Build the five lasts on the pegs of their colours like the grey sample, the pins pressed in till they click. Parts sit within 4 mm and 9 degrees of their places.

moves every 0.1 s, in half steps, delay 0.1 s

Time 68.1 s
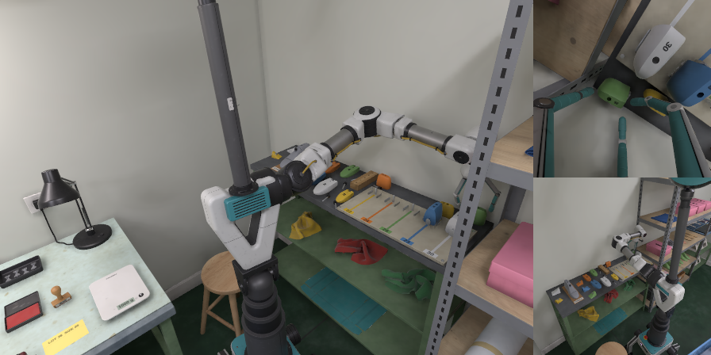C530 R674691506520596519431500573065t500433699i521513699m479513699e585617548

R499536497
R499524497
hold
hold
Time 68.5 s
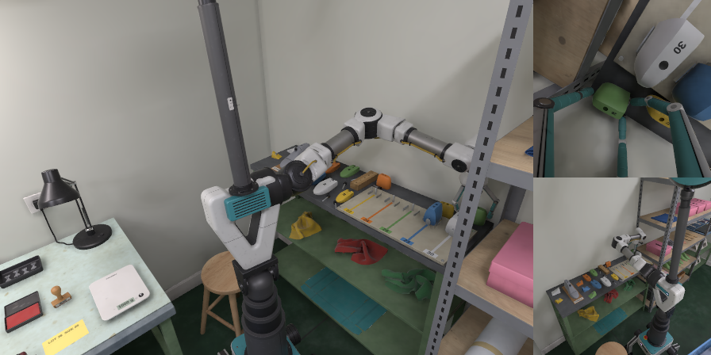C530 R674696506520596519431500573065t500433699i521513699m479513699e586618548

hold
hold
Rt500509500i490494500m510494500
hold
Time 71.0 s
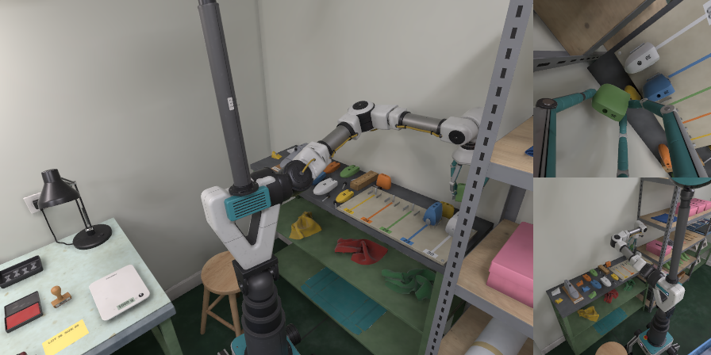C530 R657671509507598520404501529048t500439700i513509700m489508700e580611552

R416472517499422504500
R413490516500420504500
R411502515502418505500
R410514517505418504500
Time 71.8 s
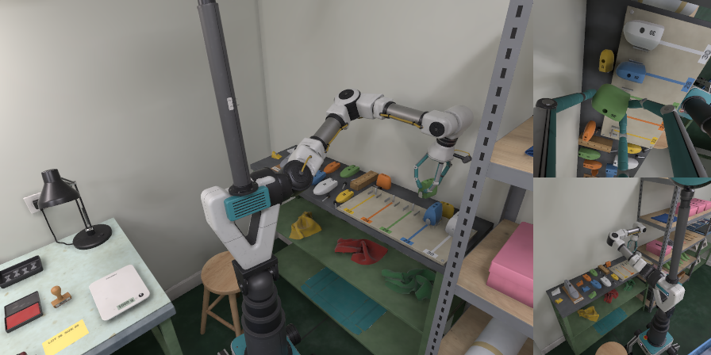C530 R631675515488597521412499453048t500439700i513509700m489508700e568601558

R452540507507456503500
R468532505506472502500
R480524501504482501500
hold
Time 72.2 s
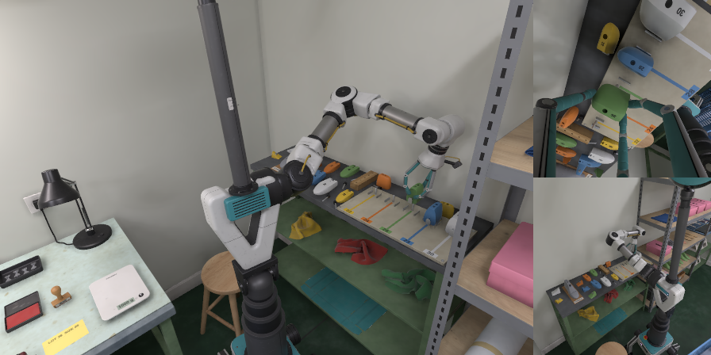C530 R624681516482596521423500436048t500439700i513509700m489508700e566599559

hold
hold
R499498497
hold
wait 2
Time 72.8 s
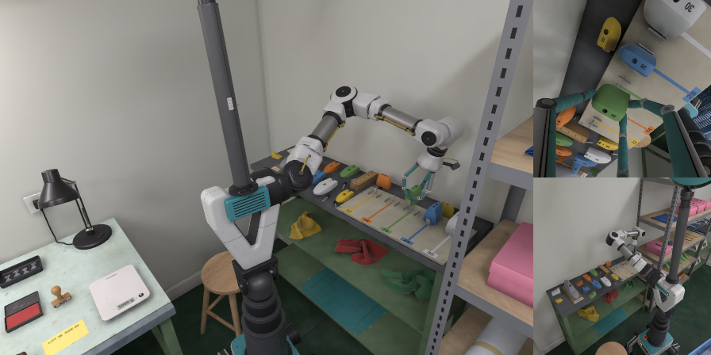C530 R624682516482596521424500435048t500439700i513509700m489508700e566599559

hold
hold
R500496496
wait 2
R500500496501502498500
R499504497
R499510497499502497500
R500516500499502497500
R501524498
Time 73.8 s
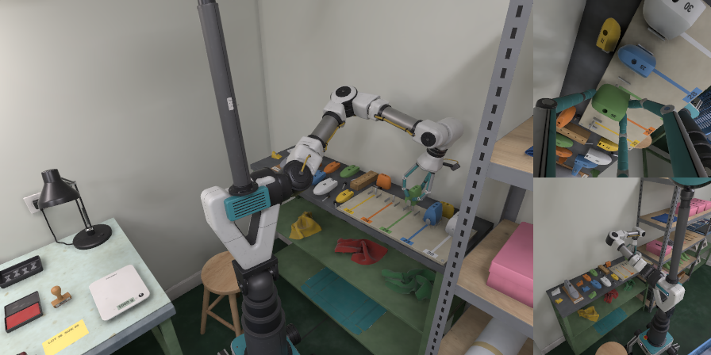C530 R624683516483596521423500436048t500439700i513509700m489508700e566599559

R499530497
R499540497
R499546497
R499542497
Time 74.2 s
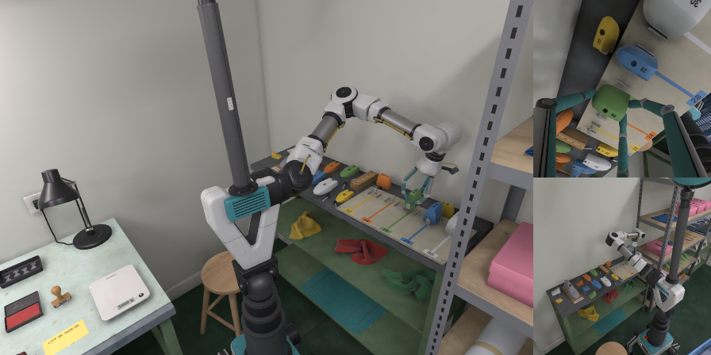C530 R624688516483596521423500436048t500439700i513509700m489508700e567600559

R500530496
R500516496
R500506496498502499500
hold
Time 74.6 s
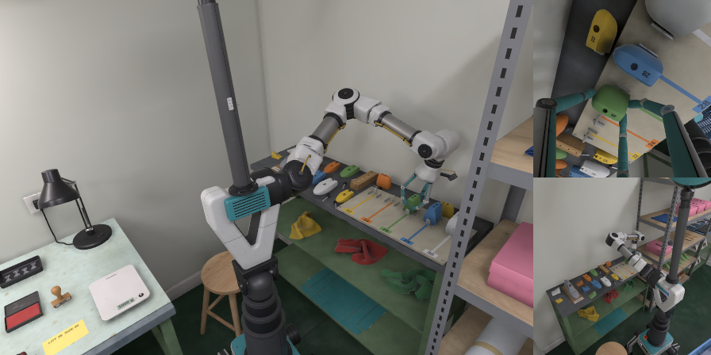C530 R624693517483596521423500436048t500439700i513509700m489508700e567601559

hold
hold
Rt500494500i507504500m491505500
Rt500490500i512507500m489506500
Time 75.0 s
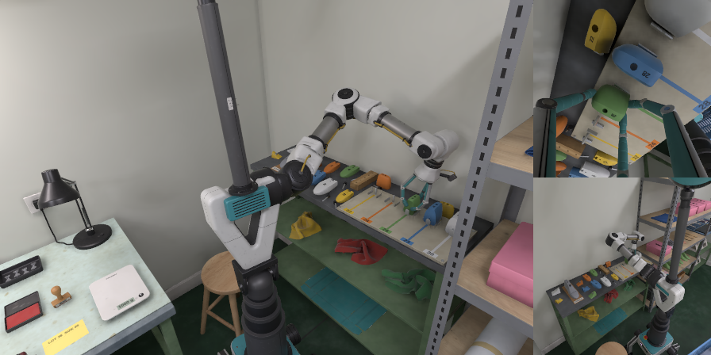C530 R624693517484597520423500436048t500438700i513509700m489508700e567601559

Rt500487500m490506499
R499498497t500493500i508505500m492505500
Rt500502500i500499500m498500500
Rt500506499i497497499m501498500
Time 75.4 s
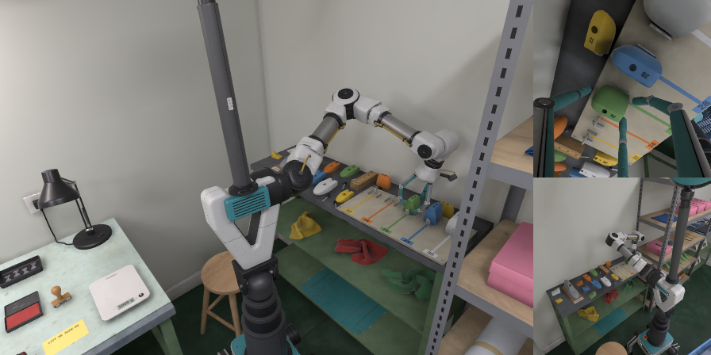C530 R624693516484597520423500437074t500427700i525516700m477515700e567601559

Rt500505500
hold
Ri499499500
hold
Rm500499500
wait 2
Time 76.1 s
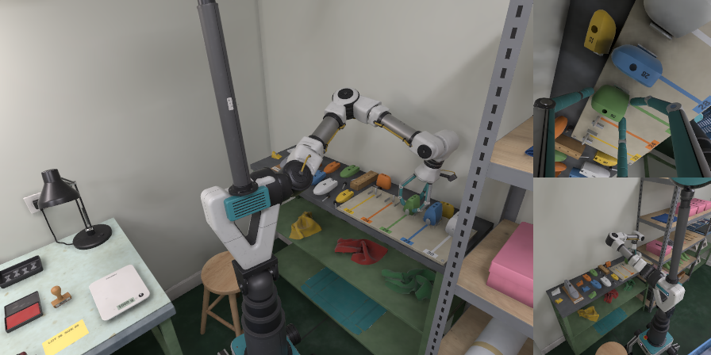C530 R624693516484597520423500437065t500433700i522512700m479512700e567601559

R499492497
R499486497
R499468497
R498452499
R496436509500508500500
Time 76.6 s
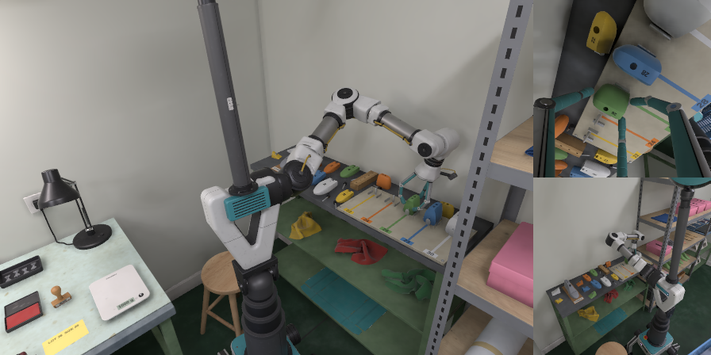C530 R624690516484597520423500437065t500433700i522512700m479512700e566600560

R493430523498520499500
R489436547494538498500
R483446568492556499500
R478460586492568499500
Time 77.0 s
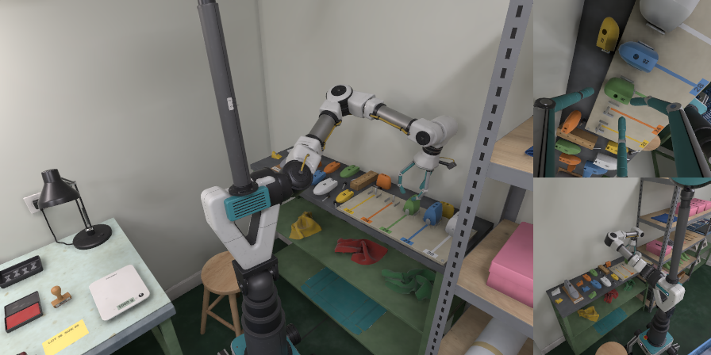C530 R623680522488597520413499450065t500433700i522512700m479512700e559598564

R478470597493578497500
R476480602494580498500
R475488604495582496500
R475492604497584497500
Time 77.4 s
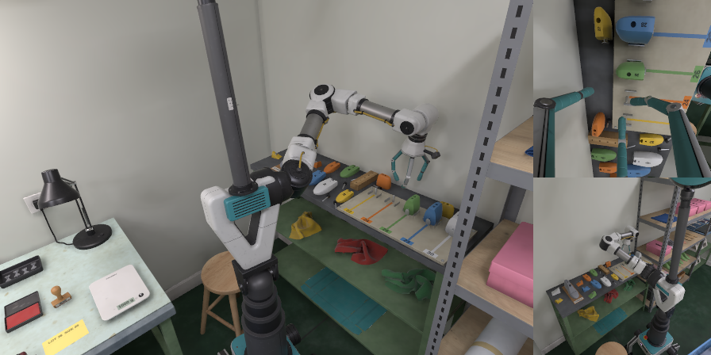C530 R621677538498598519401500490065t500433700i522512700m479512700e544600573

R475496604500584496500
R475498604503584497500
R475502604506584496500
R476512602508584497500
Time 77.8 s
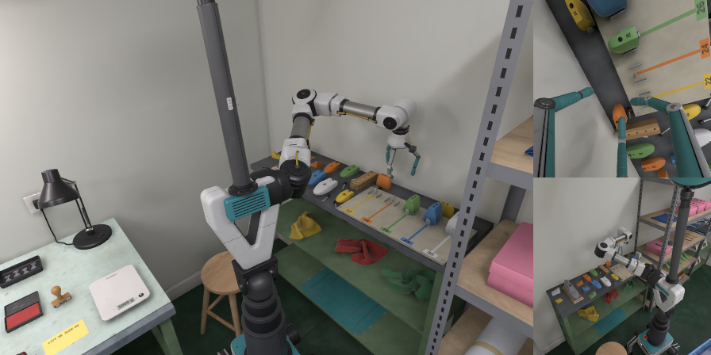C530 R618677555508598517406502534065t500433700i522512700m479512700e527606580

R475522604510582495500
R475534600510580495500
R478542592512574496500
R482540575510560495500
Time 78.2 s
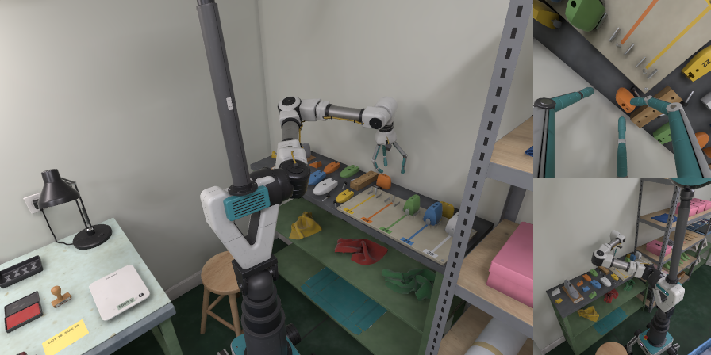C530 R615681571518597516429502570065t500433700i521512700m479512700e513615585

R486530553510544497500
R493518529505526498500
R495508513504514500500
hold
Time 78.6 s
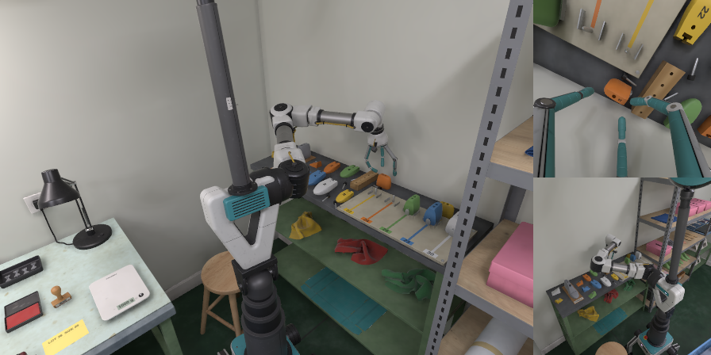C530 R614685578523596516444500583065t500433700i521512700m479512700e507619586

hold
R499496497
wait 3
R500502496
R500510496498500499500
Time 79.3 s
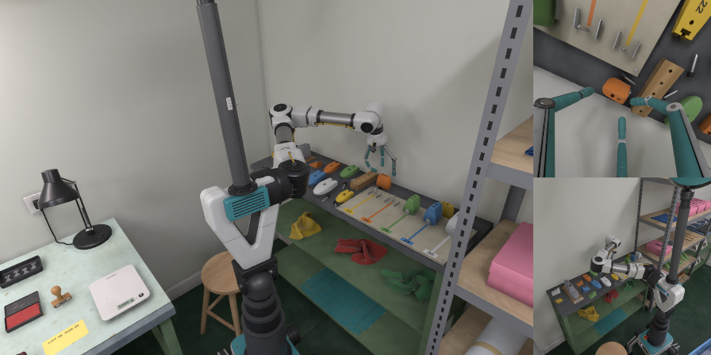C530 R613685578523596516444499583065t500433700i521512700m479512700e506619586

R500526496
R500540496498502499500
R499550497
R499550497
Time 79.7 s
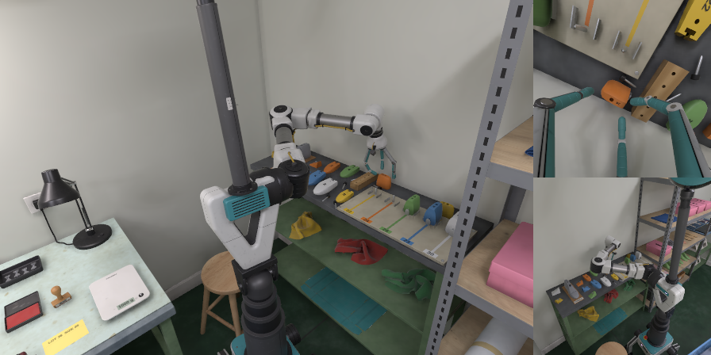C530 R614691578523596515445500584065t500433700i521512700m479512700e506622587

R499540497
R499528497
hold
hold
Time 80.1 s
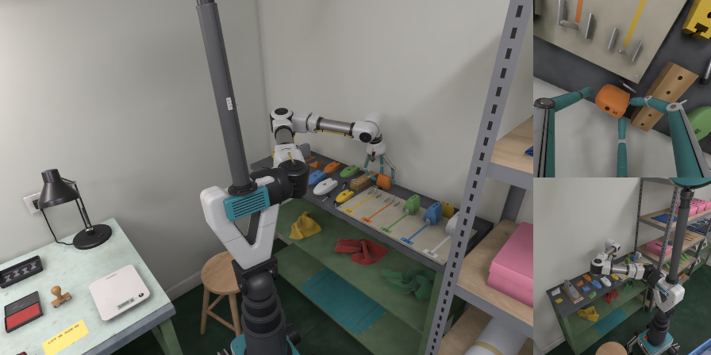C530 R613697578523596515445500584065t500433700i521512700m479512700e506624587

hold
hold
Rt500512500i490495500m510494500
Rt500514500
hold
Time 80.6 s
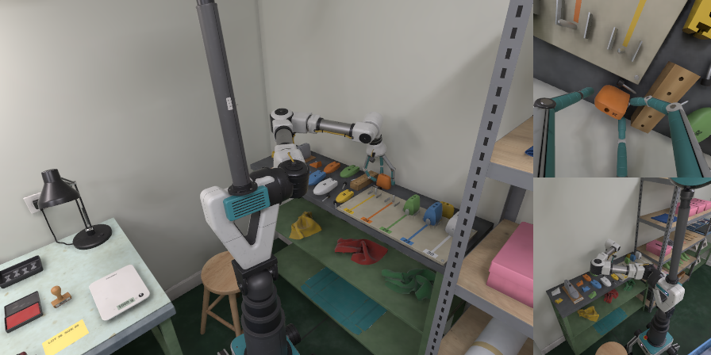C530 R614697578523596515445500584050t500441700i515509700m485509700e506625587

Rt500509499i495497499m507496499
Rt500513499i494495499m509493498
Rt500516499i493493498m511491497
Rt500519498i491490497m512487495
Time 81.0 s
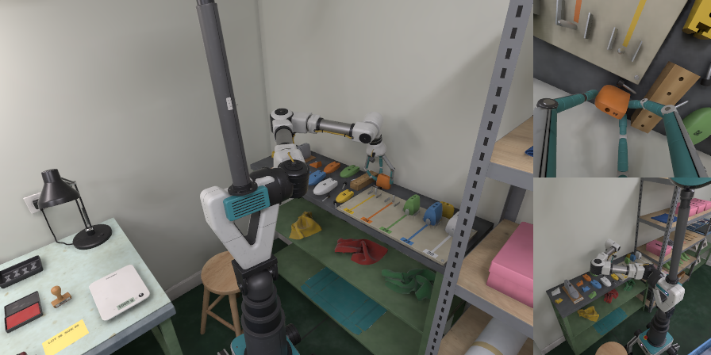C530 R614697578523596515445500584046t500443699i513509700m488510701e506624587

Rt500521499i490487496m511485494
Rt500522498i489485494m510483493
hold
hold
R501488492500494500500
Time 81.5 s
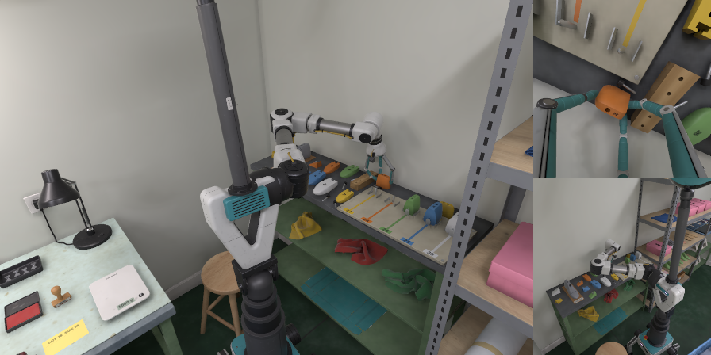C530 R613697578523596515445500584044t500444699i512508700m489509700e506624587

R501478487497488501500
R500460477495478502500
R500444466495468502500
R499428452494454504500
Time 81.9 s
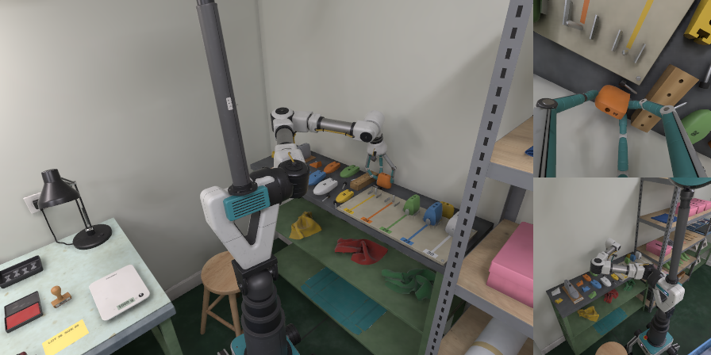C530 R614693576521597515438501578044t500444699i512508700m489509700e508622587

R499420440492442505500
R498422431491430507500
R499434425491424507500
R499452423495420507500
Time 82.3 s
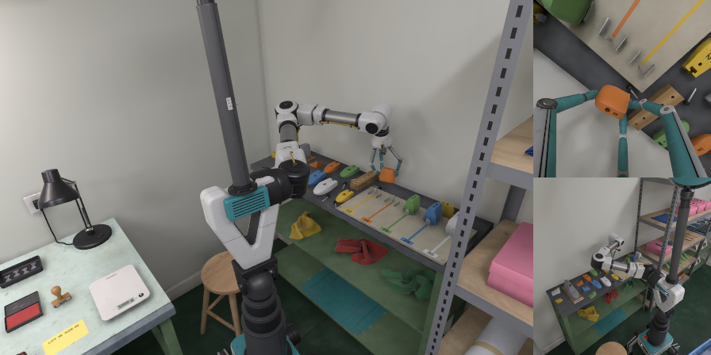C530 R613682568514598516418502557044t500444699i512508700m489509700e516613584

R500468421495416507500
R499482418498416506500
R499492418500414506500
R499502418504416506500
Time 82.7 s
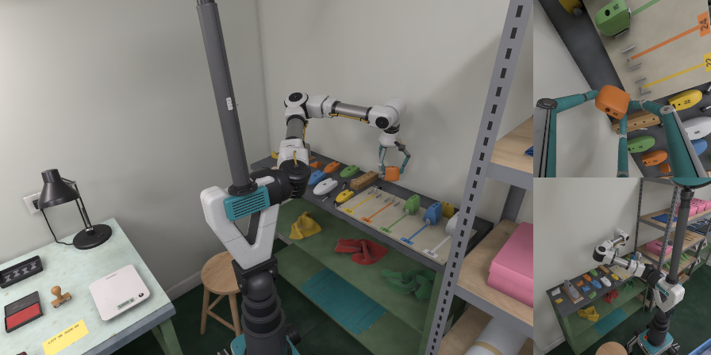C530 R613678556503598518401500516044t500444699i512508700m489509700e527605580

R501508419506416507500e584472466
R500512421507418505500e580476464
R498514426509422504500
R497516435509432504500
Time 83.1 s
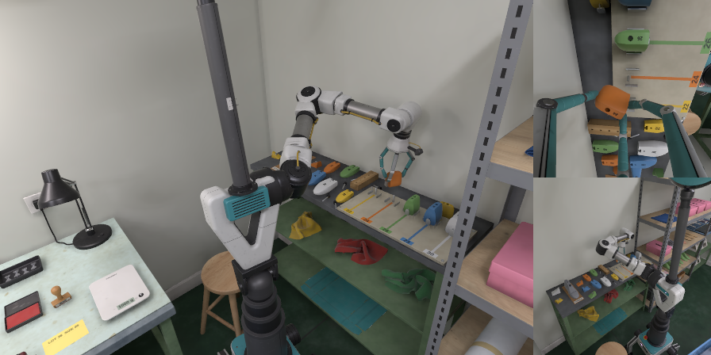C530 R612679544491598519404497472044t500444699i512508700m489509700e539600574

R498514444510442502500
R499510457508456501500
R499506470506468500500
R499502480
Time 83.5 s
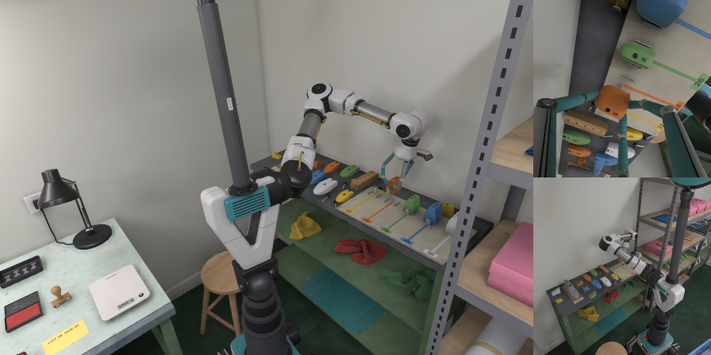C530 R611682536483596521417498444044t500444699i512508700m489509700e547597570

hold
hold
hold
hold
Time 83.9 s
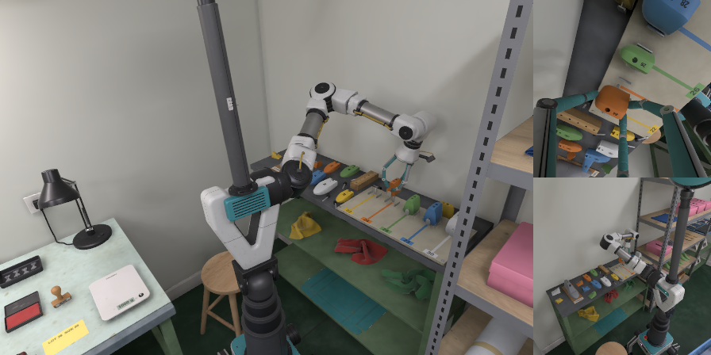C530 R611682535482596520420498440044t500444699i512508700m489509700e548596569

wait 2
R499500497
R497504497
R496510499499500497500
R496516499
R496524499
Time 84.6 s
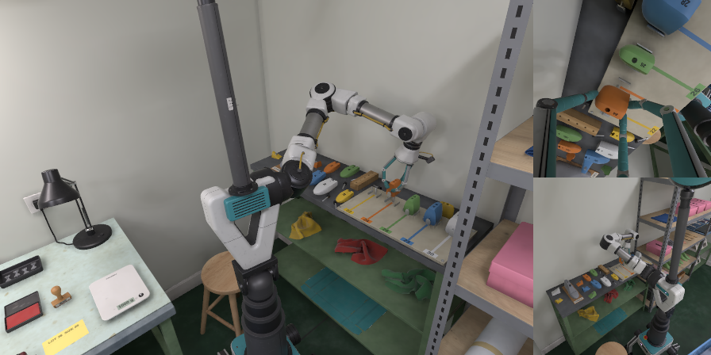C530 R611684535483597520420499440044t500444699i512508700m489509700e547597570

R497532497
R500542496
R499546497
R499540497
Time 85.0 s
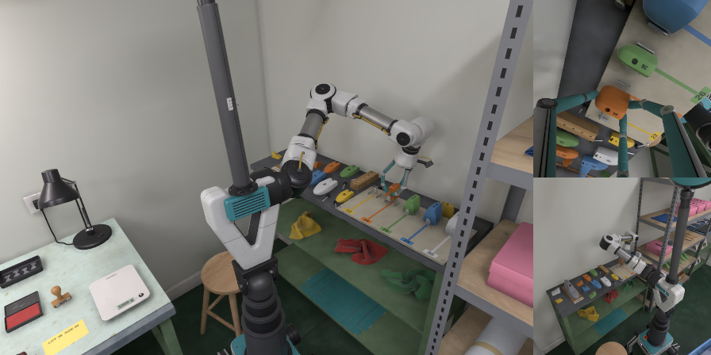C530 R611691535483597520420498440044t500444699i512508700m489509700e548598570

R499530497
hold
hold
hold
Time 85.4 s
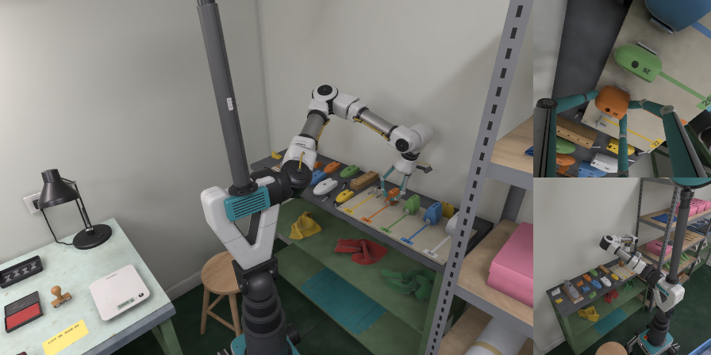C530 R611694535483597520420499440044t500444699i512508700m489509700e549599570

hold
Rt500491500i507504500m493504500
R499498497t500485500i511507500m489507500
Rt500481499
Rt500492499i507504500m492504500
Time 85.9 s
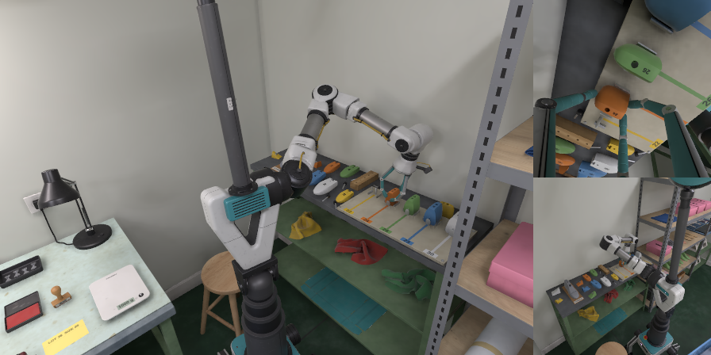C530 R611694535483597520420499440068t500429699i521514700m479514700e549599570

R499498497t500505501i500499500m500498500
Rt500510501i497497500m503496500
Rt500508501i497497500
hold
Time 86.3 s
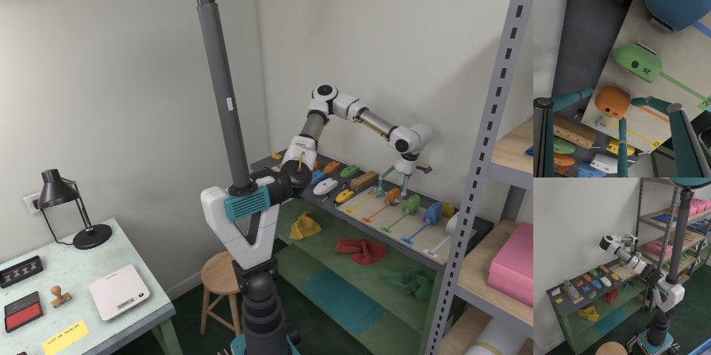C530 R611694535483597520420499440061t500436699i520512700m480512700e549599570

hold
Rt500501500i499499500
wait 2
R499494497
R499486497
R501470496500502500500
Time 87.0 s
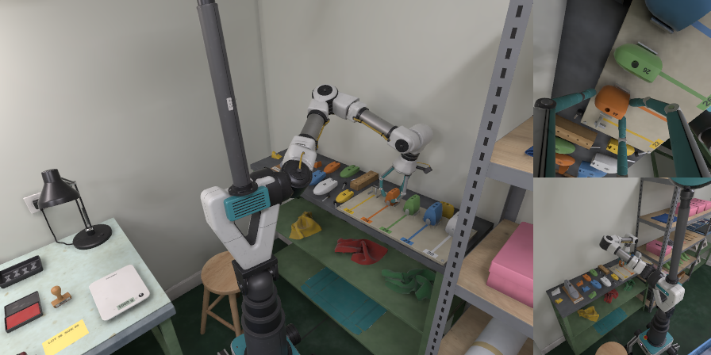C530 R611694535483597520420499440059t500437699i519511700m481512700e549599570

R504456495498506499500
R516444491495518502500
R529440485490532503500
R547448477486548503500
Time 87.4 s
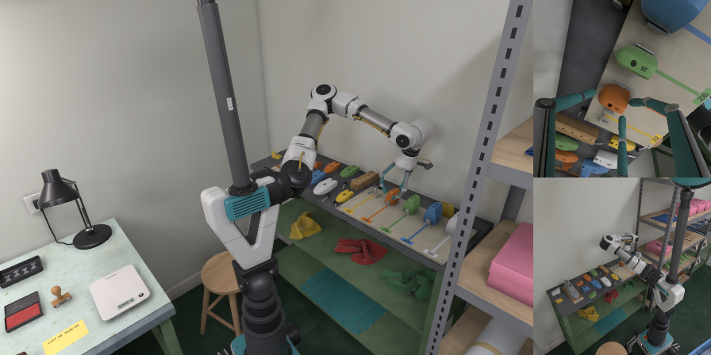C530 R613686534484597519416497446059t500437699i519511700m481512700e548598570

R562458472483562504500
R572470469481572504500
R576478469480578503500
R577488467480580501500
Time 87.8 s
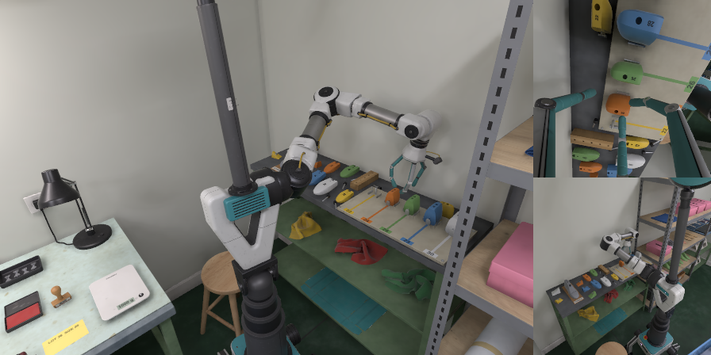C530 R622681530488598515404492474059t500437699i519511700m481512700e555603569

R577492467481580499500
R577496465484580498500
R576500465484580498500
R577508467484580496500
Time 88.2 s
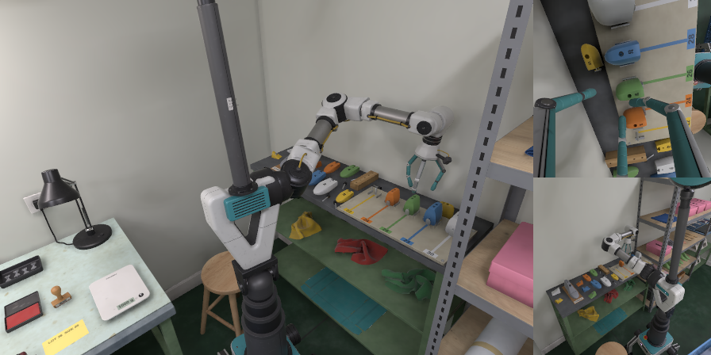C530 R635681525492599509402491517059t500437699i519511700m481511700e563610567

R575516466485580494500
R573528470488578493500
R567536470489572494500
R554534476491560495500
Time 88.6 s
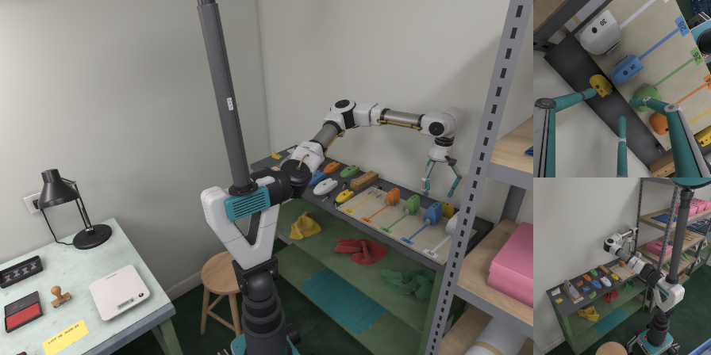C530 R648684520498600502420497561059t500437699i519511700m481511700e570616564

R539526481493544495500
R523514490497526497500
hold
hold
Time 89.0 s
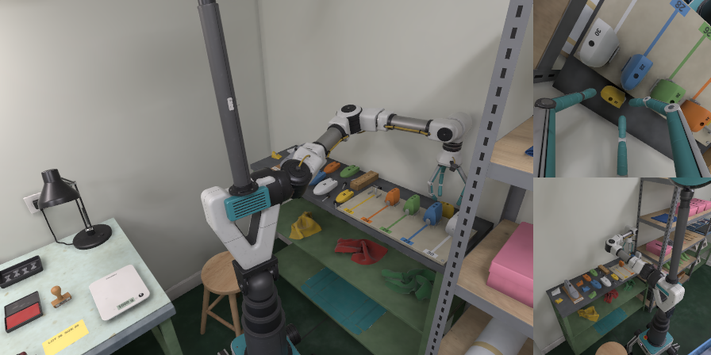C530 R653688518499600500433500574059t500437699i519511700m481511700e573619563

R500498496
hold
hold
R499502497
R499508497
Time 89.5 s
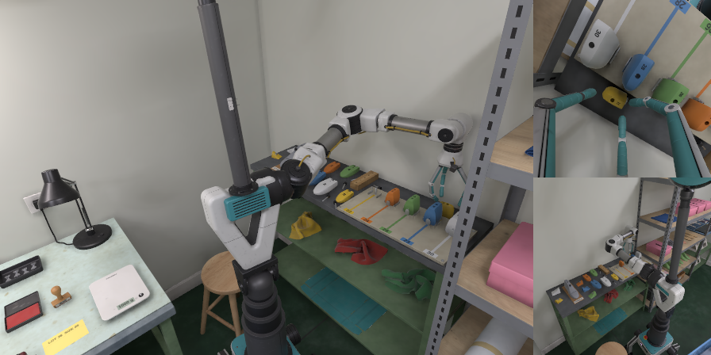C530 R654688517500600500434500575059t500437699i519511700m481511700e573619563

R498522499501500498500
R496536499
R497544497
R497544497
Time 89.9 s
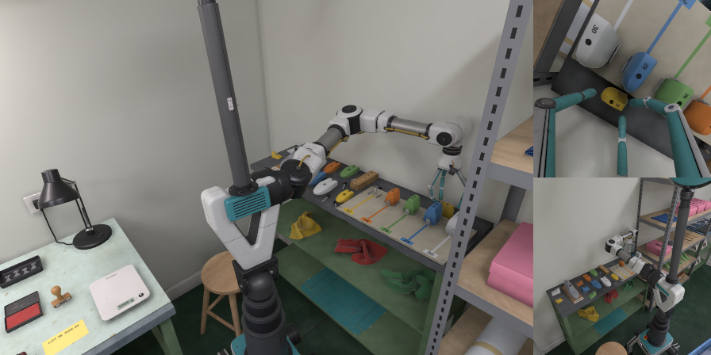C530 R653693518500600500434500575059t500437699i519511700m481511700e572619563

R500536496
R499524497
hold
R499504497
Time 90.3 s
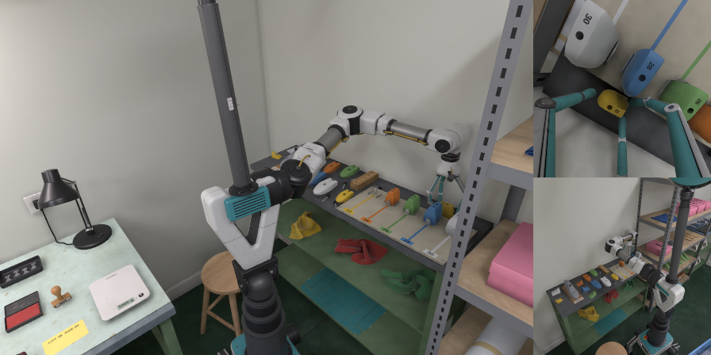C530 R653698518500600500434500575059t500437699i519511700m481511700e572620563

hold
hold
hold
Rt500514500i493495500m508495500
hold
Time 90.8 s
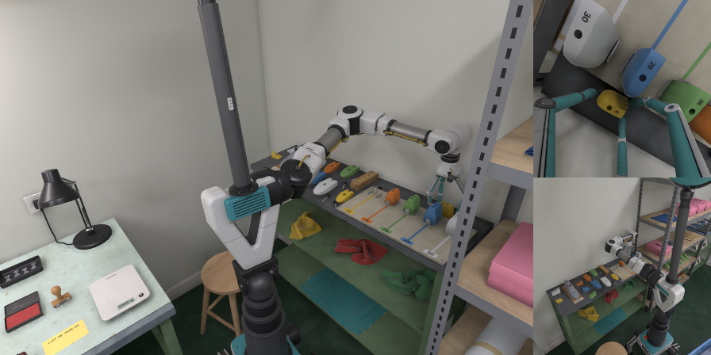C530 R653698518501600500434500575054t500441700i517510700m482511700e572620563

hold
Rt500508500i494496499m505496499
Rt500512500i492494497m506494498
Rt500516499i490491496m508492497
Rt500519499i489489495m509490496
Rt500521498i489487494m511488495
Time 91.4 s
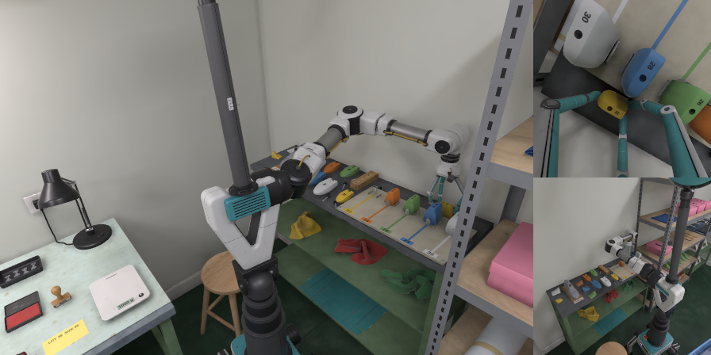C530 R653698518501600500434500575042t500448700i512509700m487509700e572620563

Rt500522498i489485494m511487494
hold
hold
R499490497
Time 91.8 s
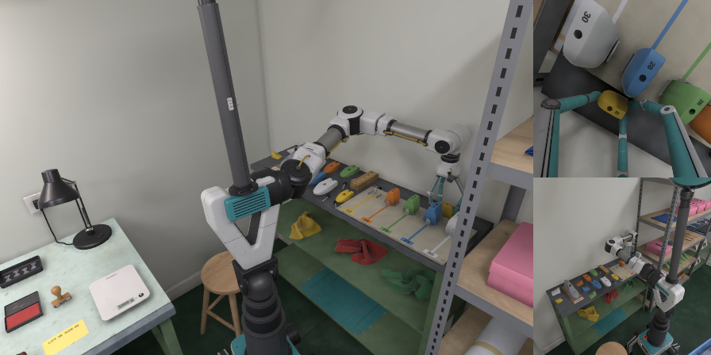C530 R653698518501600500434500575041t500448700i512509700m488509700e572620563

R499482497500498500500
R496468499
R493454502500494500500
R482438508500486500500
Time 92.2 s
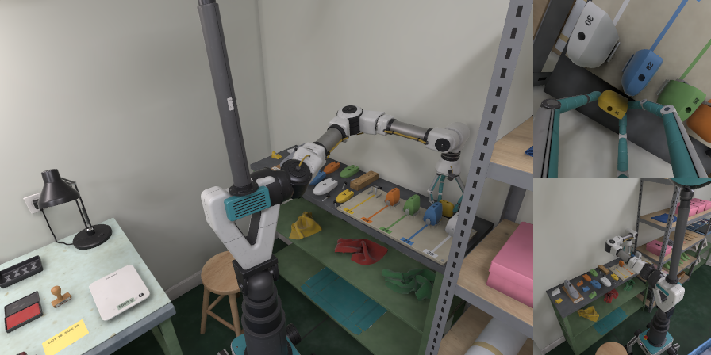C530 R653695518500600500433500574041t500448700i512509700m488509700e572619563

R471426515500478500500
R454418525500464500500
R438418534500452500500
R422426543500438500500e434474539
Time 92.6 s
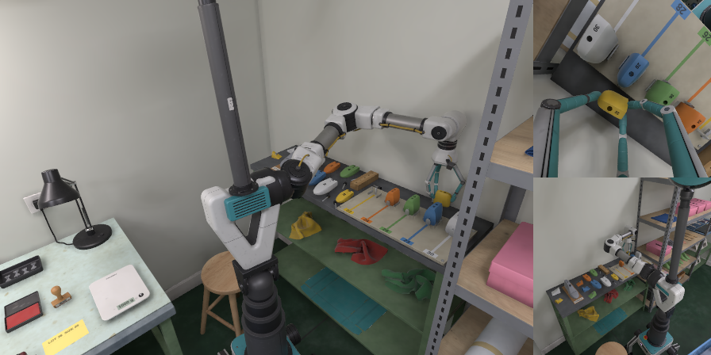C530 R646682522501600500420501559041t500448700i512509700m488509700e566615567

R410438551500430500500e417468543
R401456557501422503500e406466544
R396470559501420503500e399464541
R396482561501418503500e393470539
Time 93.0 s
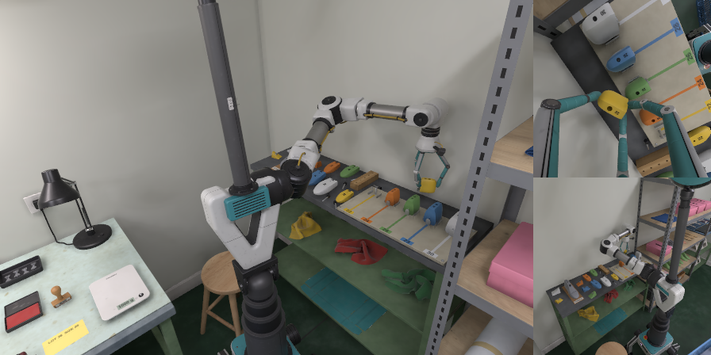C530 R633676530501600500404501528041t500448700i512509700m488509700e551610574

R396492561500416500500
R396502561500416500500
R396512561500416500500
R397522557499418502500
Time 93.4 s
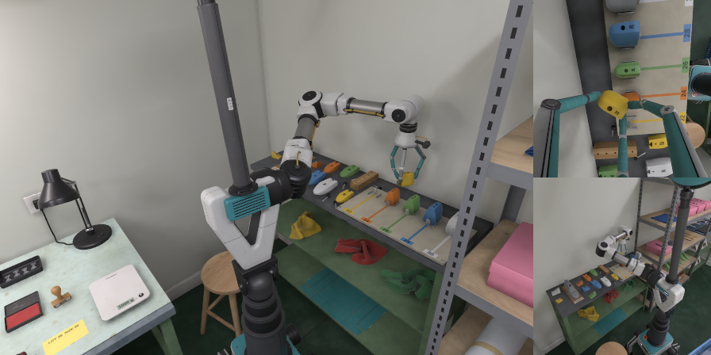C530 R617676540501600501401501483041t500448700i512509700m488509700e533605579

R402530555500422500500
R416534547500432500500
R427532539502444501500
R446526529501458503500
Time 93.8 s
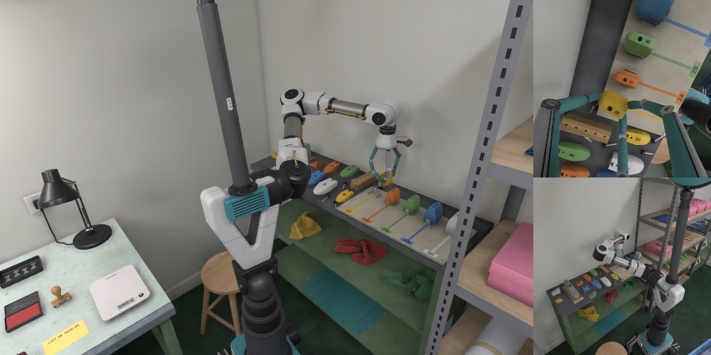C530 R603681548501600501415501447041t500448700i512509700m488509700e516603581

R462518520502470501500
R479510511
R490504505500492500500
hold
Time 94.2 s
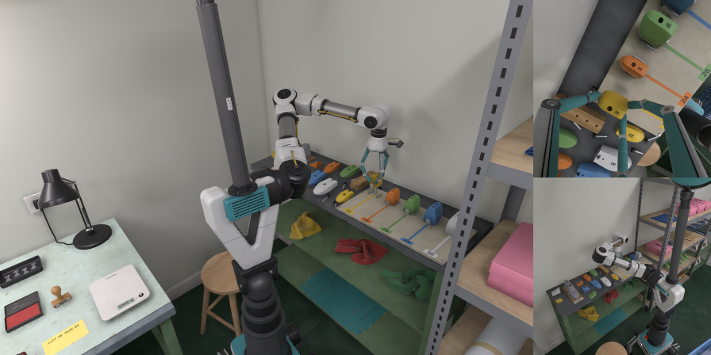C530 R598683551500600501423501436041t500448700i512509700m488509700e511602581

hold
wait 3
R500500496
R500504496503500499500
R500510496
